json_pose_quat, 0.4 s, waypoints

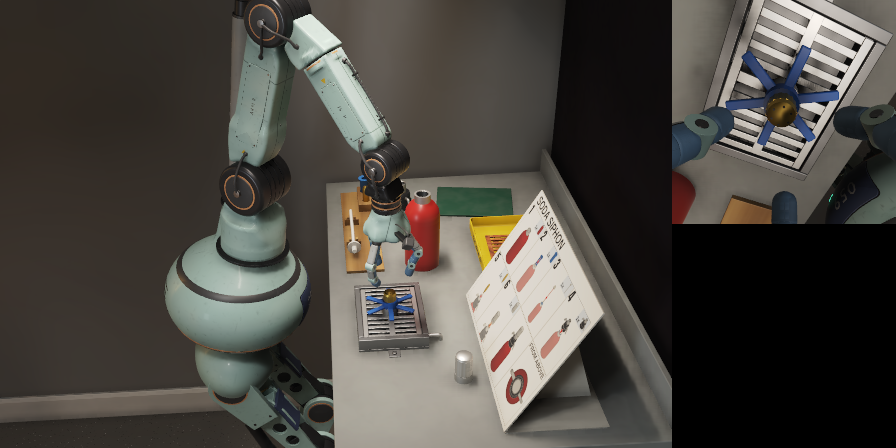R 249 -158 135, 0 0 -100, -99 10 0, 70, tips 0 -43 147, 37 21 146, -37 22 146. Base. Camera 169 -1586 1124, -1 85 -52, 100 -1 -5
{"arm": {"position": [0.249, -0.158, 0.135], "rotation": [0.001, -0.669, 0.743, 0.000], "gripper": 0.070, "thumb": [0.000, -0.043, 0.147], "index": [0.037, 0.021, 0.146], "middle": [-0.037, 0.022, 0.146]}, "base": [0.000, 0.000, 0.000]}

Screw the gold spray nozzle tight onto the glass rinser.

{"arm": {"position": [0.227, -0.145, 0.189], "rotation": [0.001, -0.669, 0.743, 0.002], "gripper": 0.071, "thumb": [0.000, -0.044, 0.146]}}
